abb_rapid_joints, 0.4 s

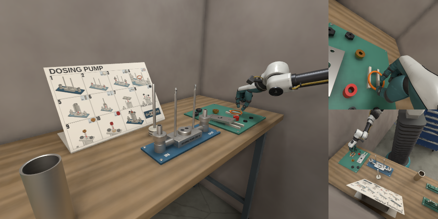R joints -8 53 72 18 -34 53, 385 -676 878, 12 -12 -99, 72 -67 17, 5, tips 15 32 124, 16 61 125, 6 44 75, -10 40 66, -22 39 60. Torso joints 443. Base. Camera 366 183 1133, 43 -84 -33, -89 -45 -1
MoveAbsJ [-8.4,52.6,72.3,17.8,-34.1,53.2], vmax, fine, tool0;
g_MoveTo 5.1;
Set_thumb [14.7,32.2,124.3];
Set_index [15.6,61.0,125.3];
Set_middle [6.2,43.6,74.9];
Set_ring [-9.8,40.0,66.5];
Set_little [-21.5,38.9,59.9];
Set_torso [442.8];
Set_base [0.0,0.0,0.0];

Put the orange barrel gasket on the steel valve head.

MoveAbsJ [-4.3,47.8,65.9,15.5,-30.7,49.1], vmax, fine, tool0;
g_MoveTo 4.9;
Set_thumb [14.4,32.3,124.4];
Set_index [15.0,61.4,125.5];
Set_middle [6.2,43.5,74.8];
Set_ring [-9.8,40.0,66.6];
Set_little [-21.3,38.9,60.0];
Set_base [0.2,0.1,0.0];
